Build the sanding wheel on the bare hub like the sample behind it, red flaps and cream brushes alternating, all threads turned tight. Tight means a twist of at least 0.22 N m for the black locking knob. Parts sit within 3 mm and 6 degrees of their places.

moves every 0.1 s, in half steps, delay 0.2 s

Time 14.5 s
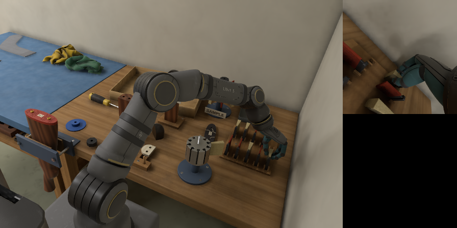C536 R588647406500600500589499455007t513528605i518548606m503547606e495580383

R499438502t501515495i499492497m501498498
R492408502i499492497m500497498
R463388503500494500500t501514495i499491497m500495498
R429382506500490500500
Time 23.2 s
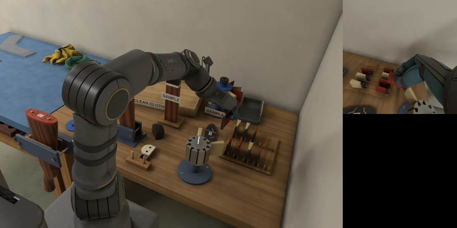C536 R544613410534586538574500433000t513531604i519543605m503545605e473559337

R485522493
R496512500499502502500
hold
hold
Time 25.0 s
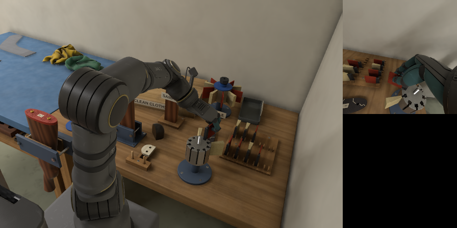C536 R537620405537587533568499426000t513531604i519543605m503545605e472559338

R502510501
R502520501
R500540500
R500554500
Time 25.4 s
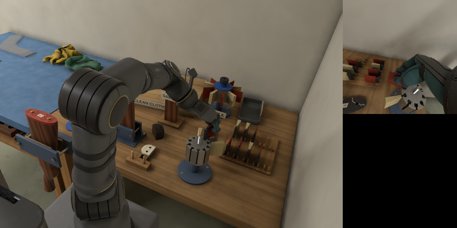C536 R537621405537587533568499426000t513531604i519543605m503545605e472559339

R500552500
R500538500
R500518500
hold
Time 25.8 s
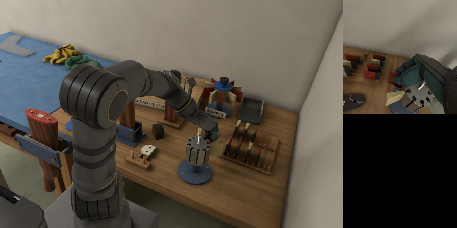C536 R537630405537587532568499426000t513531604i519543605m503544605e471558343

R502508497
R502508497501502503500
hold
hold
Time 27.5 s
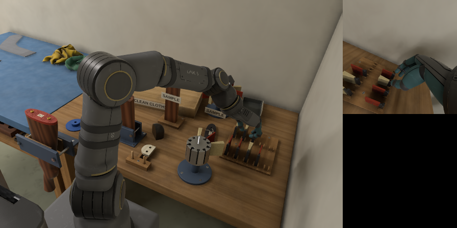C536 R571629408518593532585501448019t513523604i518555605m504554605e475562366

R539564500499490502500
R511532502
hold
hold
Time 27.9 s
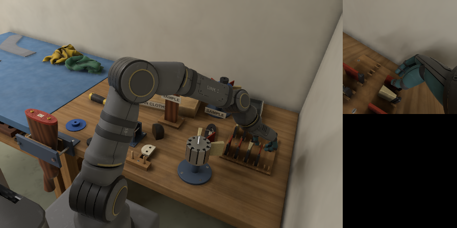C536 R581641409514594531589501455018t513524605i517554605m504554605e483568374

R500500500
hold
Rt500503500i500497500m500497500
R500506500t500506500i500495500m500495500
R502516501499500497500i500495500m500495500
R501526503t500505500i500494500m500495500
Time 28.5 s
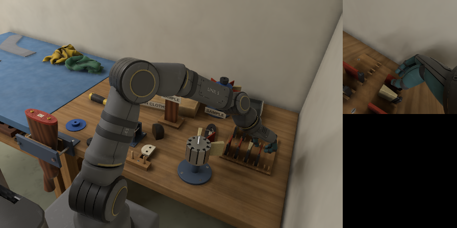C536 R581642409514594531589501455015t513525605i517553605m504553605e483568375

R501528503t500505500i500494500m500495500
R500520500t500505500i500494500m500495500
Rt500505500i500494500m500495500
R502504501t500503499i500497499m500499499
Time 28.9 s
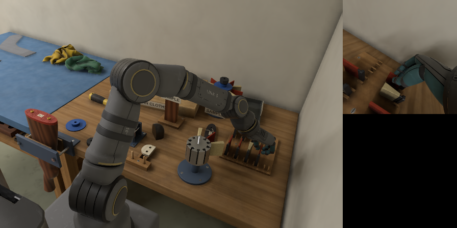C536 R581645409515594531589500455004t513531605i517547606m504548605e483569377

R502502501t500506498i500496498m500499499
R502500501t500507497i500497498
R500492500i500499498
R500466500i500499499
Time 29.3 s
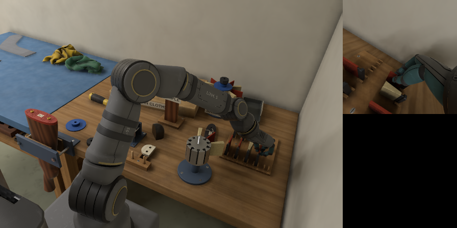C536 R581647409516594531589500455001t513531605i518543606m504545605e483570377

R498434499
R493404496500508500500
R482388491500520500500t501505498i499495498m500498499
R461382484500542500500
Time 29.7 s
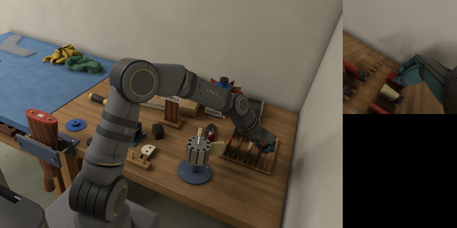C536 R580639409516594531589500455001t513533604i518545606m504546606e481567373

R441386474500562500500
R428408468500576500500
R425434466500582500500
R425464466497584501500
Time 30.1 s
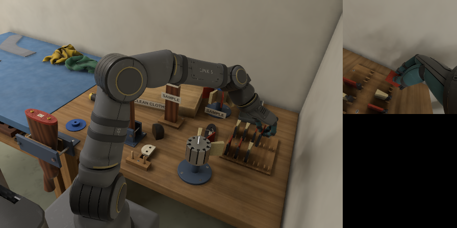C536 R573619405523594526574500433001t513532604i517545605m504546605e474563369

R425484466497584501500
R425498466499584502500
R426502467499584502500
R426502467499584502500
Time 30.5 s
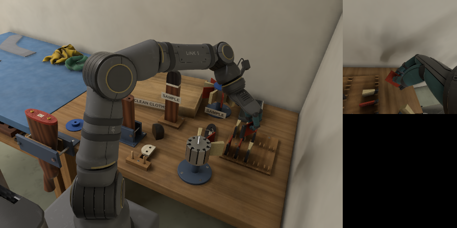C536 R560613399533594512532500405001t513532604i517545605m504546605e471564371

R428504468499582502500
R432506469499578502500
R440510471499570502500
R458518480499550502500
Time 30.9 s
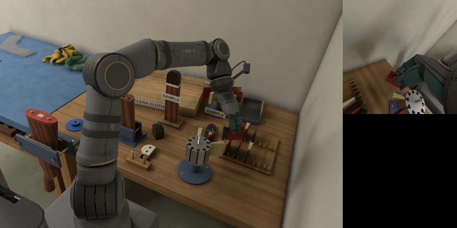C536 R547613392534594495483501402001t513532604i517545605m504546605e470566376

R477526488500528500500
R491522495
R498512499
hold
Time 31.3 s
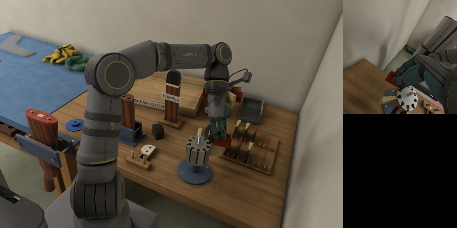C536 R540616388531594485456501410001t513532604i517545605m504546605e470567377

R502500501499500502500
hold
hold
R502502501499504506500
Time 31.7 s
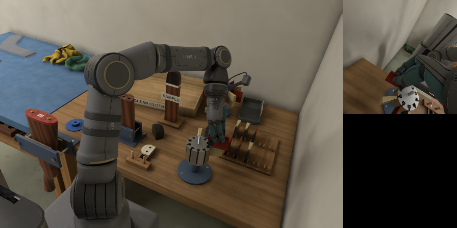C536 R540617388531594485455500411001t513532604i517545605m504546605e470567378

R504506500497508512500
R504506500497510512500
R504504500498508508500
R502506501
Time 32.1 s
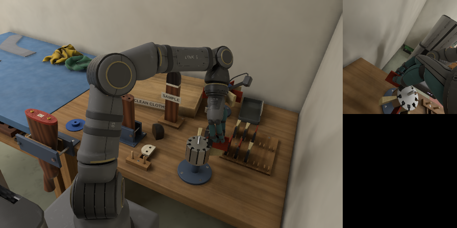C536 R540618388526595483453497412001t513532604i517545605m504546605e472569380

R500512500
R499516502
R496514502
hold
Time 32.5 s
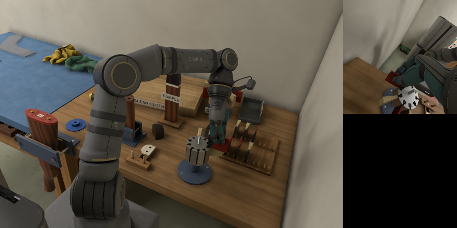C536 R540619388524595481451495413001t513532604i517545605m504546605e473570382

hold
hold
R500508500
R500518500
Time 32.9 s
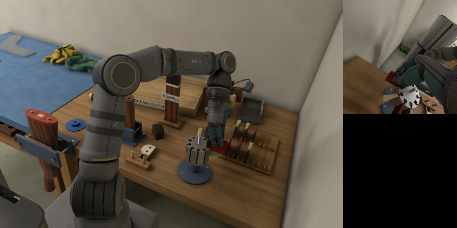C536 R540621389524595481451495413001t513532604i517545605m504546605e472570382

R500540500
R500554500
R500552500
R500536500
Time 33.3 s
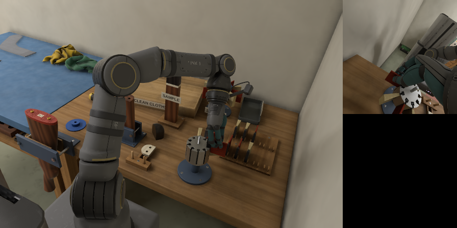C536 R540625389524595481451495413001t513532604i517545605m504546605e472571383

R500518500
hold
hold
hold
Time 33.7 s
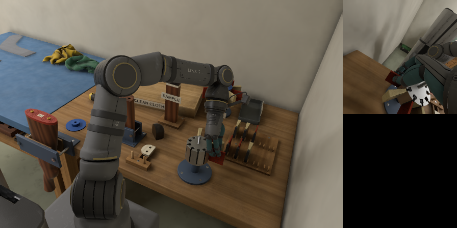C536 R540631388524595481451495413001t513532604i517545605m504546605e472572384

Rt500502499i500498499m500499499
R500496500t499500500i500499500m500499500
R500484500t500499500i500501500m500501500
R502470504499496502500t500499500i500502500m500502500
R510452511501482503500t500498500i500503500m500503500
R519446519503466507500t500497500i500503500m500504500
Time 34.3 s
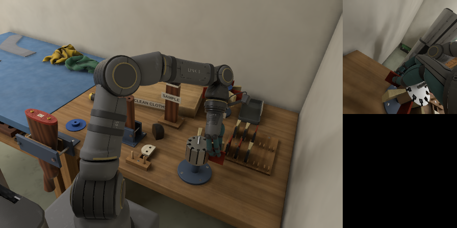C536 R540629389524595481451495413003t513531604i517546606m503547605e472571384

R531456530507446509500t500494500i500508500m500507500
R541478541506430513500i500507499m500505499
R548494548505420515500i500505500m500504500
R550498549502416515500
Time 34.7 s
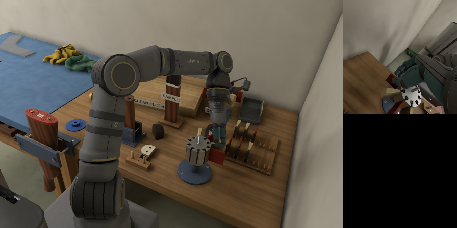C536 R544621394523597491478496403014t513526604i517553605m503553605e472569381

R550498549502416515500
R548500548501416514500
R550500549498418515500
R550504549496416514500
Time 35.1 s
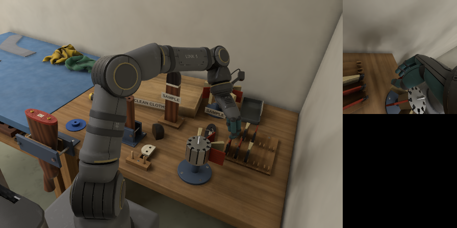C536 R552621403514599502530497405018t513525604i517555606m503555605e473568379

R551520551495416513500
R549544550495418513500
R543576545494428510500
R537596536493440508500
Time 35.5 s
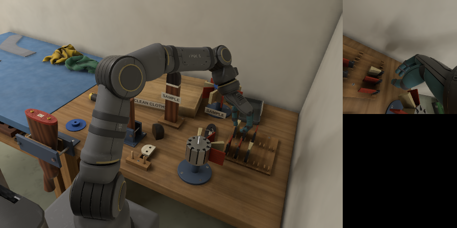C536 R561625412504600503573499432018t513525604i517555606m503555605e476569379

R523586523495460504500
R512562512
R502532504
hold
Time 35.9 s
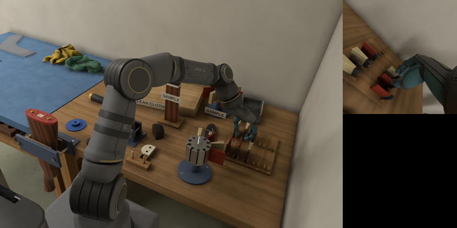C536 R565639417500600500589500455018t513525604i517555606m503555605e479572382

hold
hold
R503508499t500502500i500496500m500497500
R503518499t500505500i500494500m500495500
R504530498i500494500m500495500
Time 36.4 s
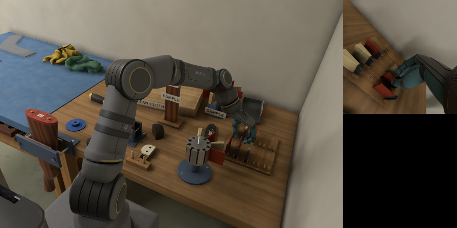C536 R565641417500600500589500455018t513525604i517554606m503555605e480572382

R502534497t500504500i500494500m500495500
R502526497t500504500i500494500m500495500
R501514498t500504500i500493500m500495500
Rt500504500m500494500
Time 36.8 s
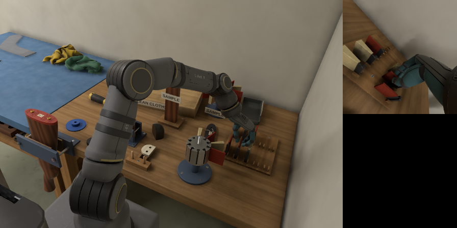C536 R566646417500600500589500455007t513529604i517548606m503549605e480573384

Rt499500500i500497499m500496500
Rt500504498i500496498m500499499
R500496500t500507498
R500478500
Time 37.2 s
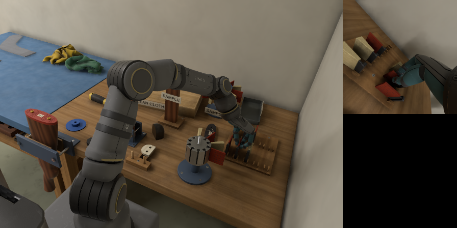C536 R566647417500600500589500455001t513529605i518543606m503544606e480573384

R500454500t501507498
R496422500500498500500i500499500m500499499
R485400498500490500500
R451386492500472500500
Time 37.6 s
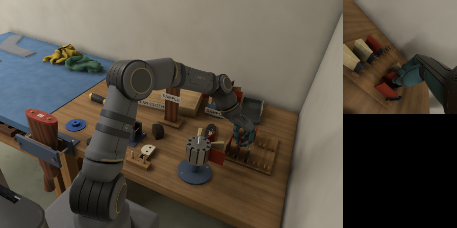C536 R565642417500600500589500455001t512530605i518542605m503546605e479572382

R418384486500450500500
R386396481500434500500
R373414478499424502500
R366446478499420502500
